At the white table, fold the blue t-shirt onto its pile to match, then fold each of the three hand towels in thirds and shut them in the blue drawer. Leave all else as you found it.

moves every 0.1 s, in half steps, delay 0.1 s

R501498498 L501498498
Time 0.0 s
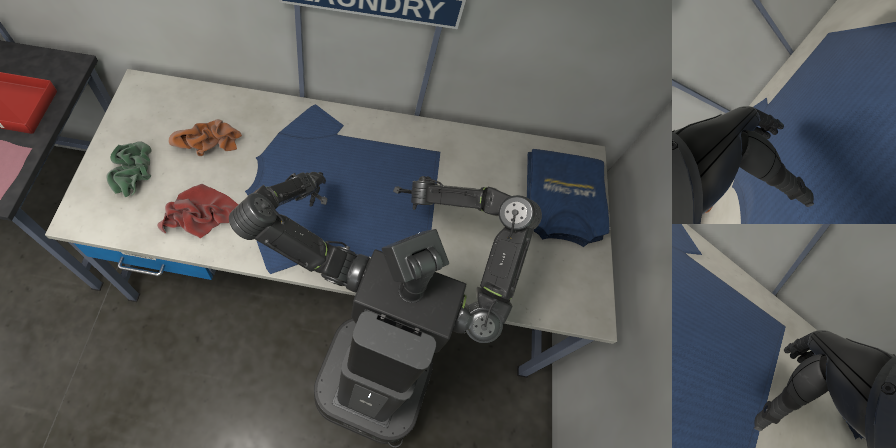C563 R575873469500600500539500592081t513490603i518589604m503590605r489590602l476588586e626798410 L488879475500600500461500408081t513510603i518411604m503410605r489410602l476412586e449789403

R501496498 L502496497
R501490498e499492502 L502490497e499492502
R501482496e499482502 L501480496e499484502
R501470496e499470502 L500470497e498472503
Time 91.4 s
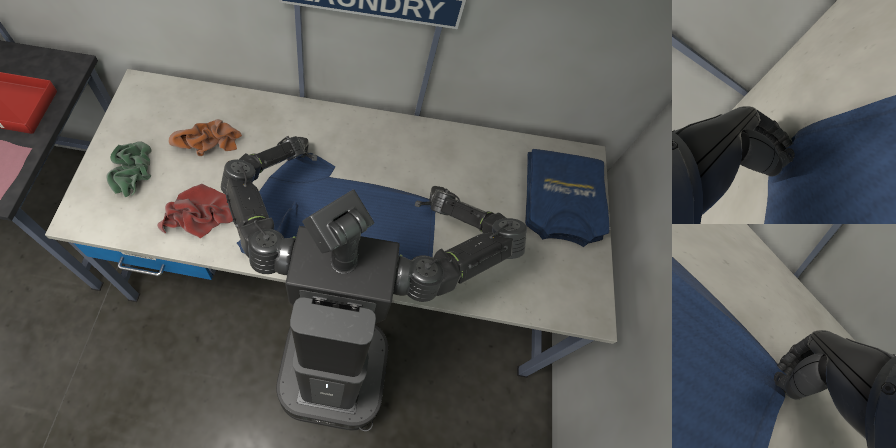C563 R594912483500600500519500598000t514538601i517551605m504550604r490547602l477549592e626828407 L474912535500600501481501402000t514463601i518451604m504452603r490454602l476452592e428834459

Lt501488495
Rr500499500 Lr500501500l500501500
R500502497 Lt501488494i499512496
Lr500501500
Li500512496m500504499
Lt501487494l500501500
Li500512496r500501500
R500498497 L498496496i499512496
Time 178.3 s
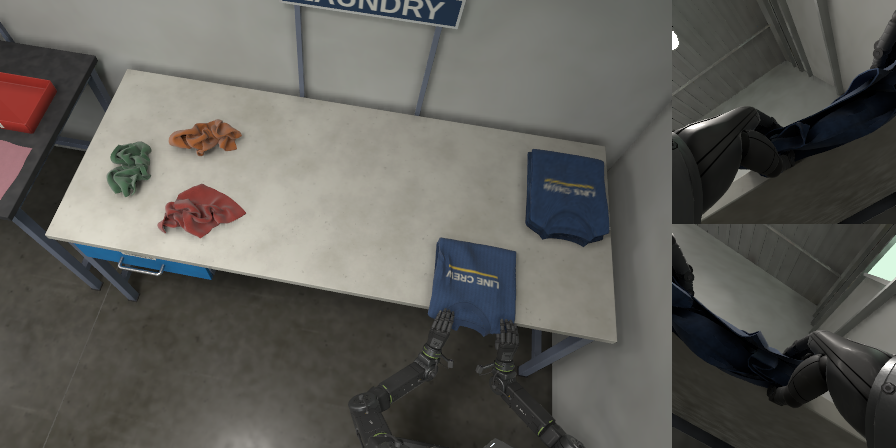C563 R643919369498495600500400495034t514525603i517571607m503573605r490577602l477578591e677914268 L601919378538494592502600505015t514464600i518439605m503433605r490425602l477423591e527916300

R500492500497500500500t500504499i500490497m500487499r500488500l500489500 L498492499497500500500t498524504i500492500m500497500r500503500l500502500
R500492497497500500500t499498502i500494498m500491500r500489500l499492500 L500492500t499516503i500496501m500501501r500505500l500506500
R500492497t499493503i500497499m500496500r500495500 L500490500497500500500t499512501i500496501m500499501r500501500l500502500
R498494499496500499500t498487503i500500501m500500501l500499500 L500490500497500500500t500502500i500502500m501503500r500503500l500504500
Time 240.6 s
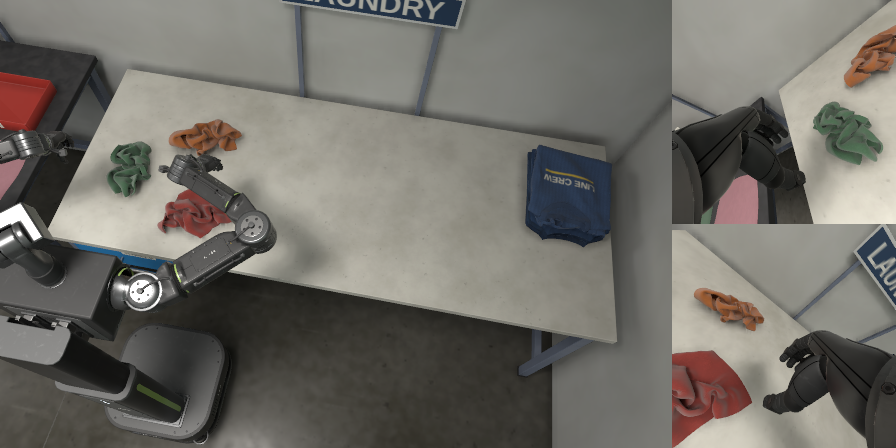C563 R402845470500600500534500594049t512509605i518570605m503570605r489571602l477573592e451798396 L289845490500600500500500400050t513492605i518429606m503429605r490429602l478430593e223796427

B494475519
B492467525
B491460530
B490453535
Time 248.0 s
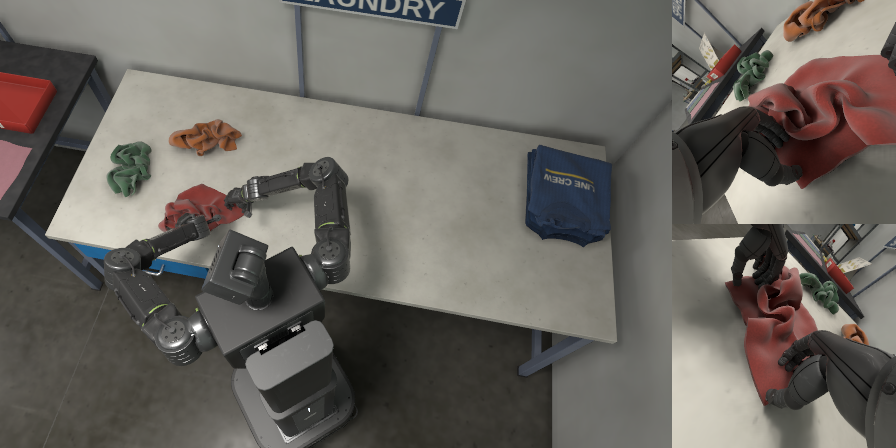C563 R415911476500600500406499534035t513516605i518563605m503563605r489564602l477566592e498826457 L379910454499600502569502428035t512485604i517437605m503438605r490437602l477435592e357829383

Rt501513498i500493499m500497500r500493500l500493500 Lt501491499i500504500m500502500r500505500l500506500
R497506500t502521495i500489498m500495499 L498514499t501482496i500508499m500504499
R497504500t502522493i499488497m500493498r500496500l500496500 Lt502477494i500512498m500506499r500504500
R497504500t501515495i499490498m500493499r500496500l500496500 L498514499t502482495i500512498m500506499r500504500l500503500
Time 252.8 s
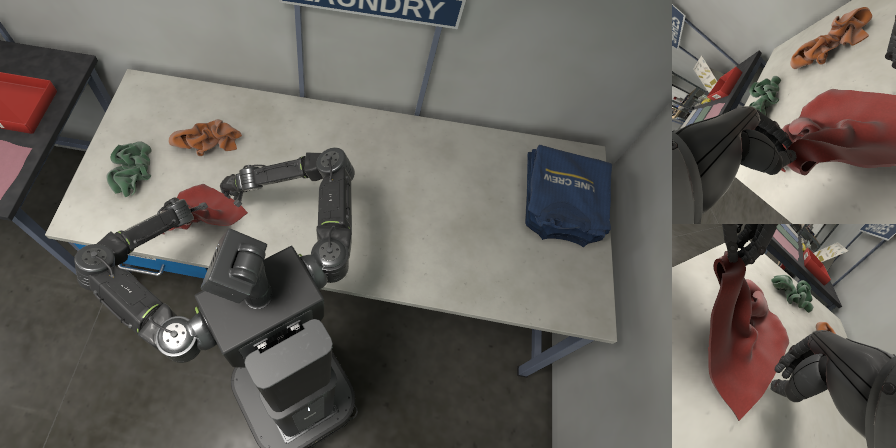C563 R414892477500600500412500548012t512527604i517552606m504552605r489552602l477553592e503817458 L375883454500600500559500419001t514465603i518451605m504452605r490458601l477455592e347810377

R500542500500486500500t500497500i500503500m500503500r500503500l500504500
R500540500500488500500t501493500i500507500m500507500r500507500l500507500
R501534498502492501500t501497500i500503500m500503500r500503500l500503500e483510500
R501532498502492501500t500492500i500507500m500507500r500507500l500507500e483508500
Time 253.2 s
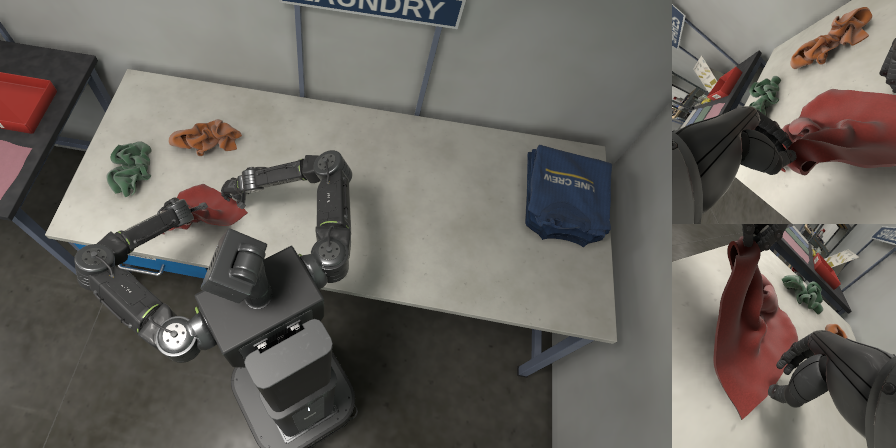C563 R414899477500600500409500541026t513520604i518559606m503559605r489559602l477561592e501820458 L375883454500600500559500419001t514465603i518451605m504452605r490458601l477455592e347810377

R501530498502492501500t500497500i500503500m500503500r500502500l500503500e483510500
R501528498500492500500t500494500i500506500m500506500r500506500l500506500e487514498
R502530497500492500500t500497500i500503500m500503500r500503500l500503500e487516498
R501530496500492500500t500495500i500505500m500505500r500505500l500505499
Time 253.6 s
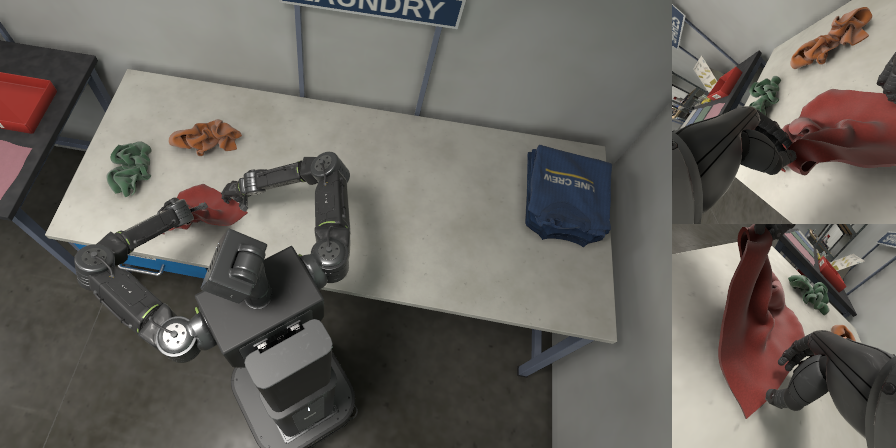C563 R414904478500600500407500537038t513514604i518565606m503565605r489565602l477567592e500821458 L375883454500600500559500419001t514465603i518451605m504452605r490458601l477455592e347811377

R500528497t500496500
R500524497
R501522498l500501500
R502520497
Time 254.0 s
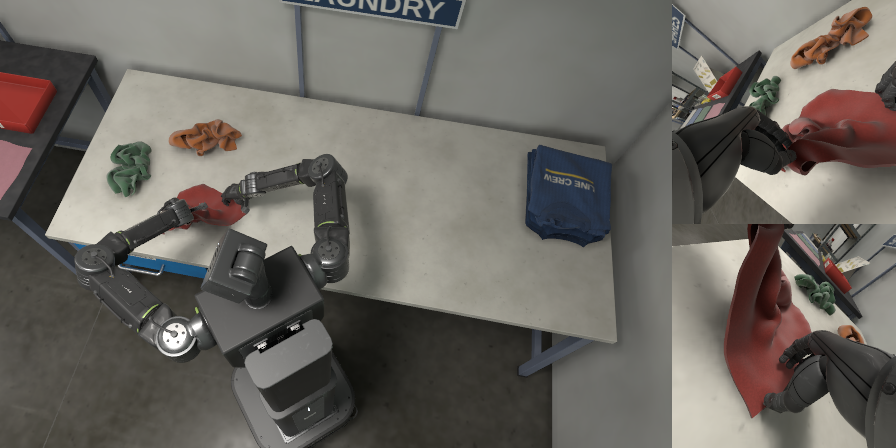C563 R414908477500600500406500535046t512510604i518568606m503568605r489568602l477571591e498824457 L375883454500600500559500419001t514465603i518451605m504452605r490458601l477455592e347811377

R502520497
R501520496
R500516497
R500510497
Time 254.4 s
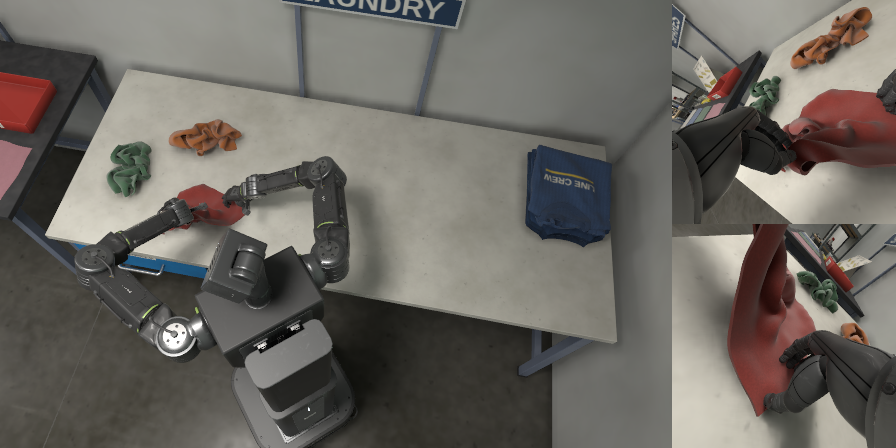C563 R414912477500600500406500535046t512510604i518568606m503568605r489569602l477571591e497826457 L375883454500600500559500419001t514465603i518451605m504452605r490458601l477455592e347811377

hold
hold
Rt500503501i500499500m500499501r500499500l500498500
Rt501509499i500496499m500498500r500494500l500493500
Rt501518498i500492499m500496500
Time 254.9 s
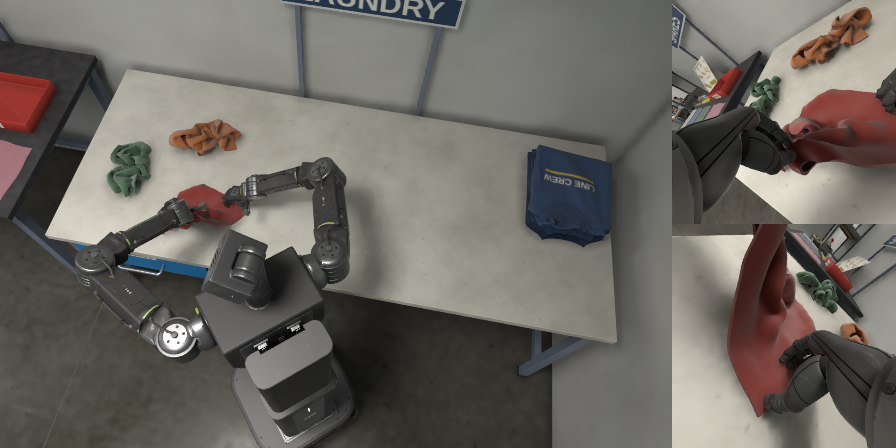C563 R414912477499600500406499535045t512509605i518567605m503567605r489568602l477570592e497826457 L375883454500600500559500419001t514465603i518451605m504452605r490458601l477455592e347811377

Rt502524495i500488498m500494499r500495500
Rt501517497i500490499m500494500r500496500l500496500
Rt501506499i500494500m500495500r500495500l500495500
Rt500499501m500496500r500494500l500494500
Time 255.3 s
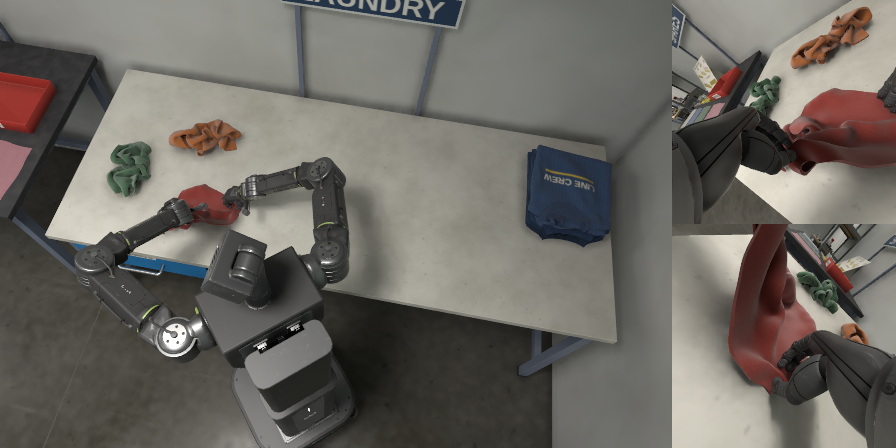C563 R413912478499600500406499534015t514531601i517557604m503561604r489561602l477562592e497827457 L375883454500600500559500419001t514465603i518451605m504452605r490458601l477455592e347811377

R505506496t500495502i500500501m500498501r500497500l500498500
Rt499490502i500503501m500501501r500502500l500503500
Rt499487502i500506501m500503501r500506500l500506500
Rt499488502i500506501m500503501
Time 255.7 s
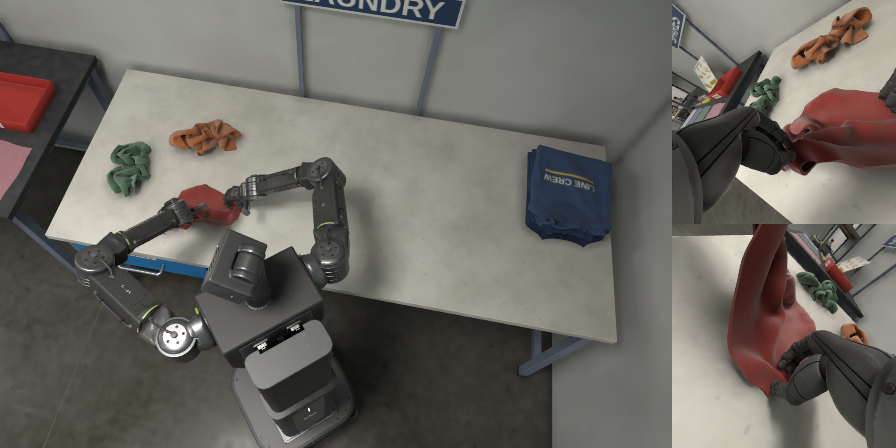C563 R414912477499600500406499535020t513526603i517557605m503560604r489559602l477561592e497827457 L375883453500600500559500419001t514465603i518451605m504452605r490458601l477455592e347811377

Rt499490502i500507501m500503501
Rt499492501m500503501
Rt500493500i500506500
Rt500498500i500502500m500500501r500498500l500498500
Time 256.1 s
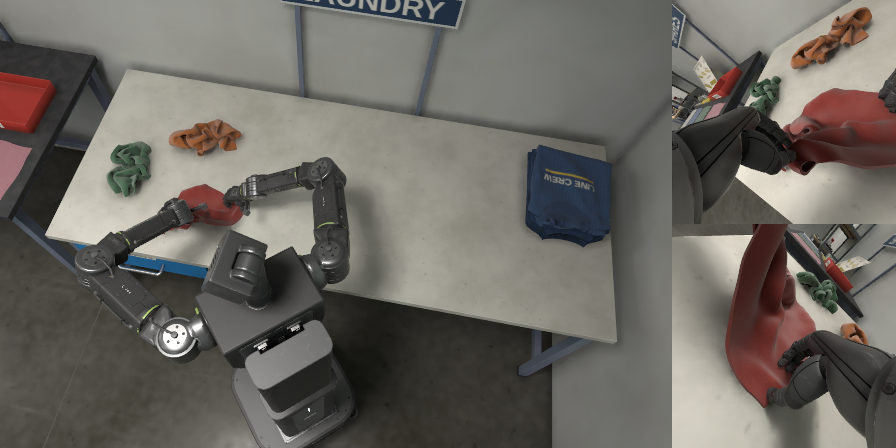C563 R414912477499600500406499535033t512516604i517561605m503562605r489563602l477564592e497826457 L375883454500600500559500419001t514465603i518451605m504452605r490458601l477455592e347811377

Rt501506500i500498500r500494500l500494500
Rt501516497i500492499m500497500
Rt502526493i500487498m500495499
Rt503526490i500486496m500493498r500498500l500498500
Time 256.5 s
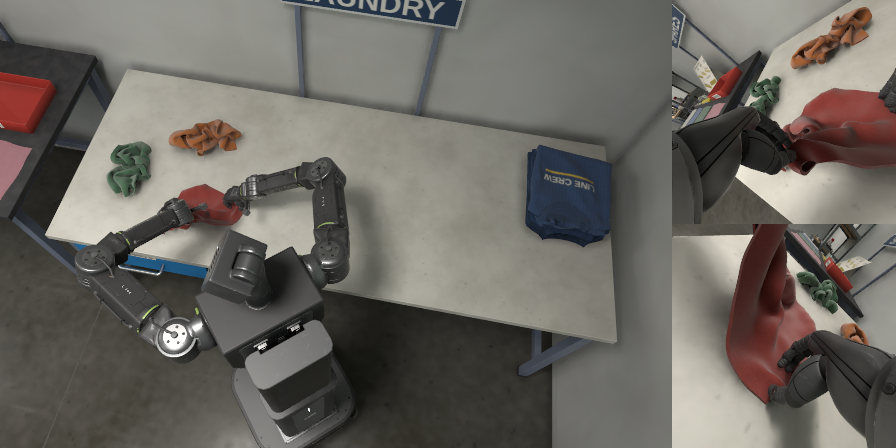C563 R414912477499600500406499535021t513525603i517557604m503560605r489557602l477559592e497826457 L375883454500600500559500419001t514465603i518451605m504452605r490458601l477455592e347811377

Rt502515495m500494499r500497500l500497500
Rt500503500i500495499m500497500r500496500l500496500
Rt500499501i500497500m500499501l500496500
Rt499497502i500497500r500497500l500497500
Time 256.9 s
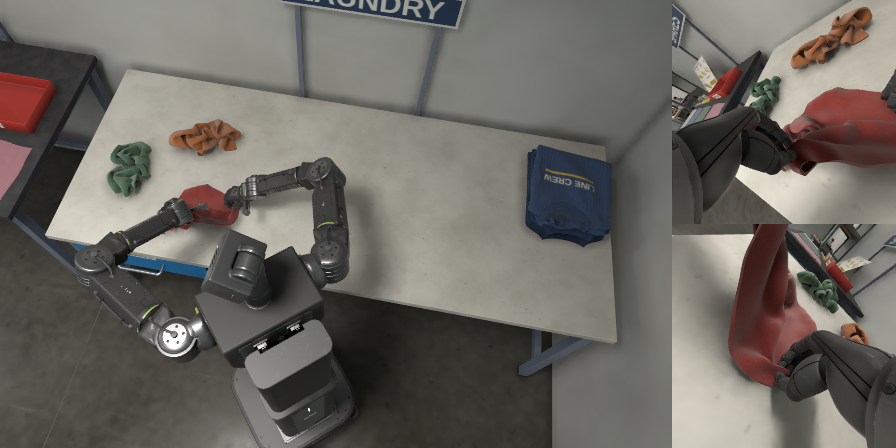C563 R414912477499600500406499535004t514537600i518552604m503555603r489554602l477555592e497827457 L375883454500600500559500419001t514465603i518451605m504452605r490458601l477455592e347811377

Ri500497500r500497500l500497500
Rt500500501i500496500m500499501
Rt500503499i500496499m500498500
Rt501512495i500491497m500496499r500499500l500499500
Rt502517492i499488496m500494499r500499500
Rt502517492i499488496r500499500
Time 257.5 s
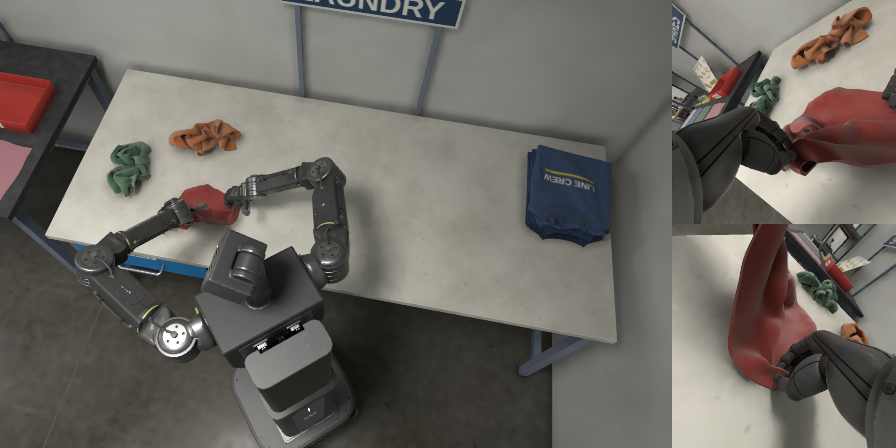C563 R414912477499600500406499535003t514536601i518551604m503552603r489550602l476552592e497827457 L375883454500600500559500419001t514465603i518451605m504452605r490458601l477455592e347811377

Rt502517492i499487496m500495499r500498500l500498500
Rt502518491i500486495m500495498r500498500
Rm501494498r500498500l500498500
Rt502519491i499485495r500498500l501498500
Rt502519490
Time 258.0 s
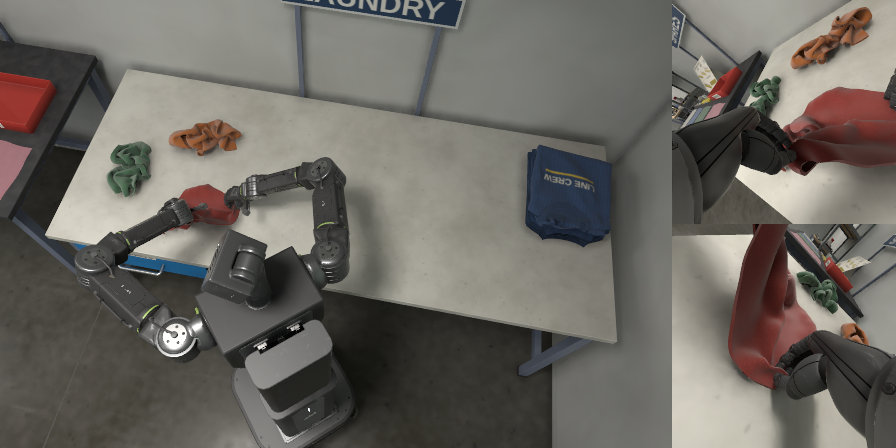C563 R414912478499600500406499535001t514537602i518551604m504549603r489548602l476549592e497827457 L375883454500600500559500419001t514465603i518451605m504452605r490458601l477455592e347811377

hold
Ri500484494m500495498r500499500l500499500
Rt503520489r500499500
hold
Rr500499500l500499500
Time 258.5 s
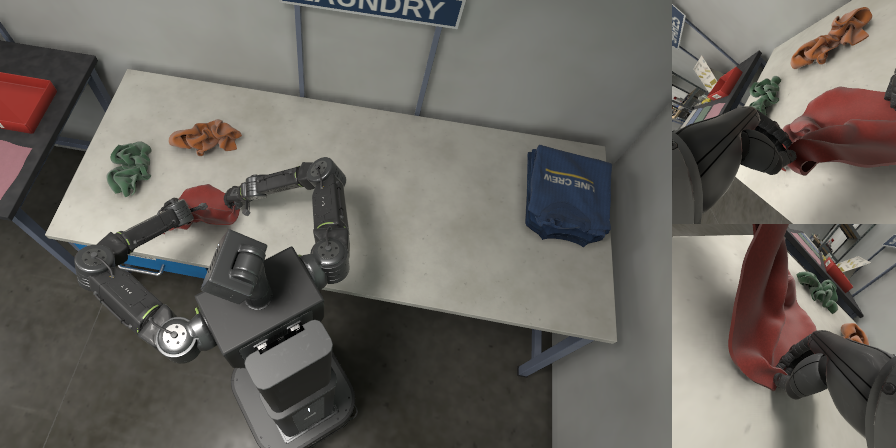C563 R414912477499600500406499535000t514537602i518550605m504549604r489546602l477548592e497827457 L375883454500600500559500419001t514465603i518451605m504452605r490458601l477455592e347811377

hold
R502500497
R502488497 L500498497
R502474497 L500496497
R501460496m500494498 L500494497
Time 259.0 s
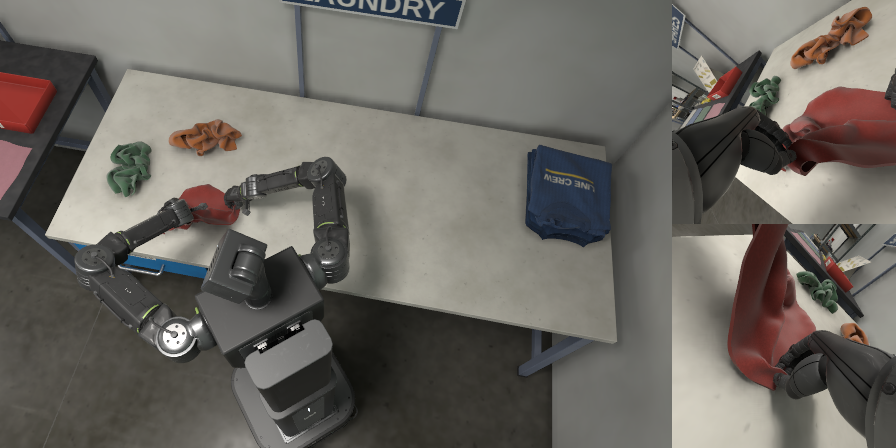C563 R414911478500600500406500535000t514537602i518550605m504549604r489545602l477547592e497826457 L375883454500600500559500419001t514465603i518451605m504452605r490458601l477455592e347811377

R501454496 L501492496
R501452496
R501446496500502500500t502521489i498484494r500499500 L499488494
R499436494500506500500e508462506 L496478495500502500500
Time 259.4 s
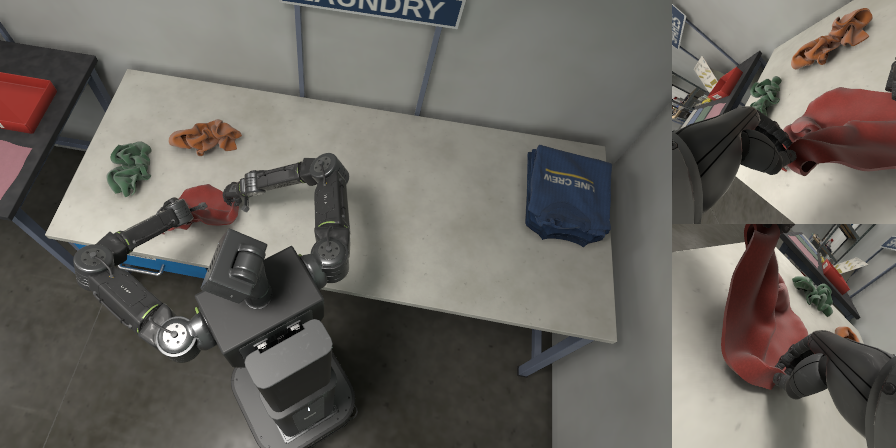C563 R414904477500600500406500535000t514537602i518550605m504548604r489545602l477547592e499823457 L375882453500600500559500419001t514465603i518451605m504452605r490458601l477455592e347810376

R501422496500510500500i499483493l500499500 L496466495
R502416497500514500500 L495458494
R501412496500516500500 L496454492500502500500
R502412497500516500500m500494498 L496454492
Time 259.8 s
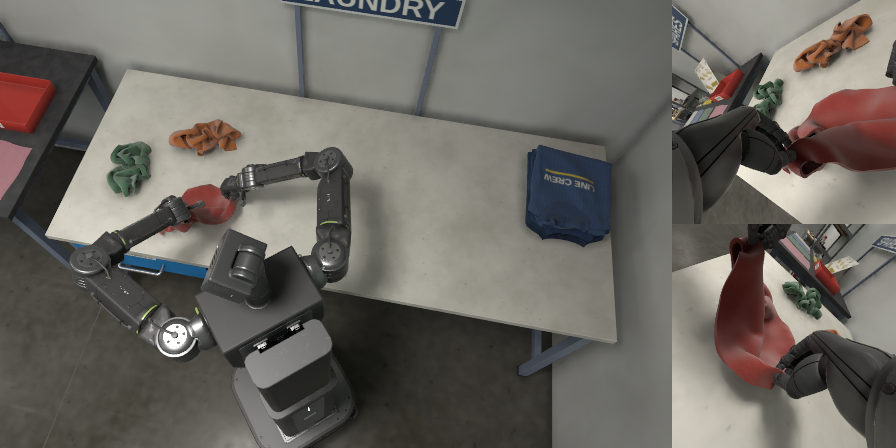C563 R414892477500600500408500540000t513537602i517550605m503548604r489544602l477546592e502816458 L374877453500600500558500418001t514465603i518451605m504452605r490458601l477455592e346808375

R501410496500514500500 L498456493500504500500e496470492
R502412497500514497500 L496456495e496474492
R501412496500514497500 L496456495e496476492
R501412496498516499500 L496456495500502500500e494478488
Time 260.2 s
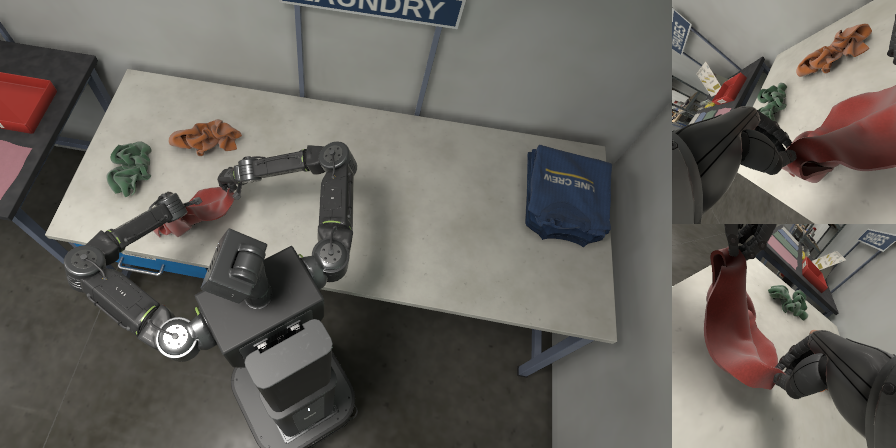C563 R414877477500600500412500548000t513537602i517550605m503548604r489544602l477546592e505808458 L373869452500600500556500417001t514465603i518451605m504452605r490458601l477455592e345803372

R501408496500516500500 L496446495500504500500e496476489
R501402496500516500500 L496430495e497466488
R504396495500516500500 L496414495500504500500e496456482
R504394495500516500500 L499404494500504500500
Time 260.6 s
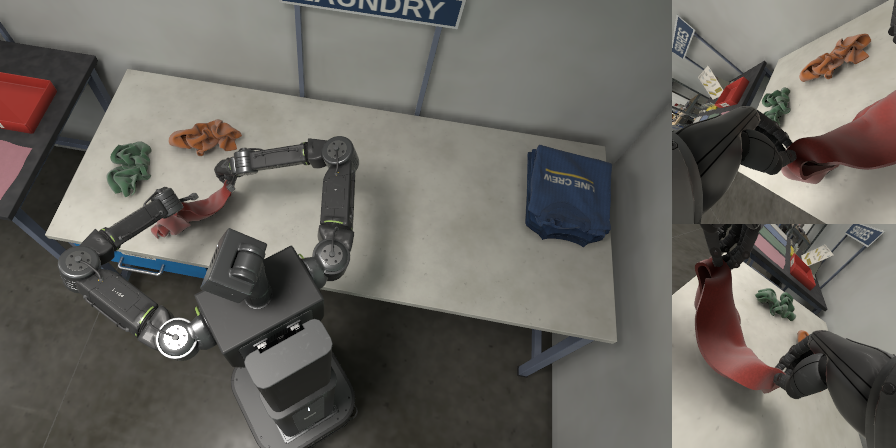C563 R414864477500600500416500555000t513537602i517550605m503548604r489544602l477546592e507802458 L372861452500600500555500417001t514465603i518451605m504452605r490458601l477455592e344800371

R504392495500516500500 L499400494500506500500
R502392494500516500500e500448490 L498398496500506500500e505442484
R502392494500516500500i499483493e497446488 L498398496500506500500e509434484
R502394494500516500500r500499500 L498398496e513432482
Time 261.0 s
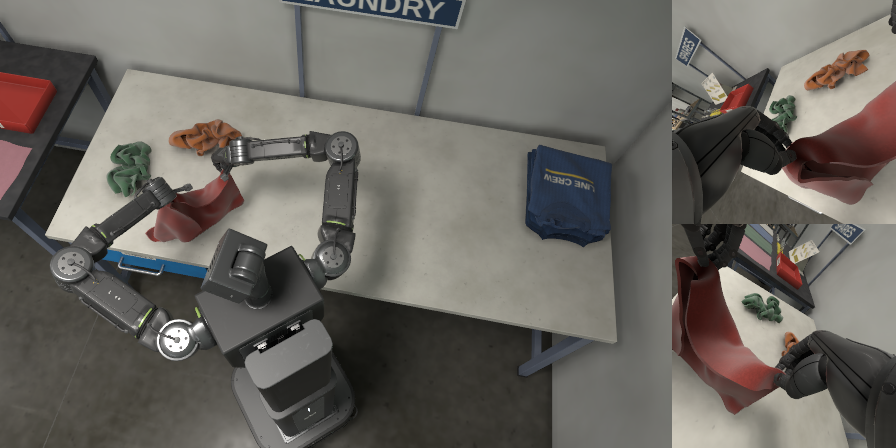C563 R414847476500600500422500562000t513537602i517550605m503548604r489544602l477546592e508795456 L372846451500600500553500415001t515465603i518451605m504452605r490458601l477455592e343792367

R504394495500516500500 L498398496500506500500e518430483
R504392495501516498500 L498398496e518436483
R504406495501514498500 L500412497500504500500e515450486
R502438494 L500442497
